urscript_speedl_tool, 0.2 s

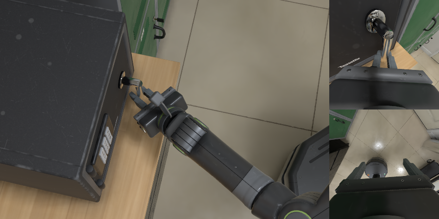R 560 1005 967, 0 100 0, 85 0 53, 110. L -68 1129 410, -56 52 65, 76 0 65, 17. Camera 2104, -1 95 31, 100 1 0

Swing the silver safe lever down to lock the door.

speedl(in_tool([0.003, -0.014, 0.000, -0.01, 0.00, -0.01]), a=5) # right
rq_move(0) # right
speedl(in_tool([-0.006, -0.016, -0.005, 0.01, 0.00, -0.01]), a=5) # left
rq_move(183) # left
